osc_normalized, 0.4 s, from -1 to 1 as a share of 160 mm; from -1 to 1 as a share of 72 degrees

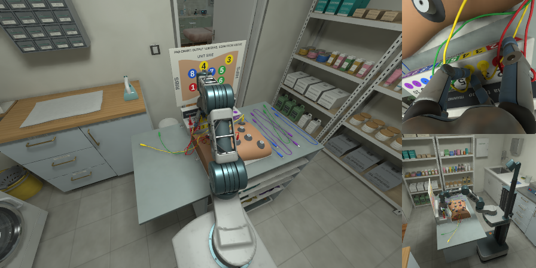R 691 -182 982, 9 -11 -99, 91 41 4, 4, tips 0 -10 156, 98 0 156, 0 13 157, -98 0 156. Base. Camera 14 133 1570, 65 -27 -71, -38 -93 0

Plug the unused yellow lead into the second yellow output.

[0.004, -0.004, -0.053, 0.000, 0.000, 0.000, 1.00, 0.000, 0.000, 0.000, -0.007, 0.000, 0.002, 0.000, 0.000, 0.000, 0.000, 0.000, -0.007, 0.000, 0.000, 0.000]
